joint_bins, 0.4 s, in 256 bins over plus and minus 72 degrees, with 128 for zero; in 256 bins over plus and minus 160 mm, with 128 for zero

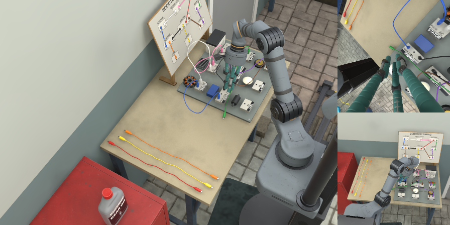R joints 50 -15 32 95 -6 85 29, 462 -220 129, -7 41 -91, 99 -10 -11, 19. Torso joints 770. Base. Camera 2 911 1653, 34 -46 -82, -85 -52 -6

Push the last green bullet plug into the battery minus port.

122 130 143 137 138 104 143 37 128 128 128 128
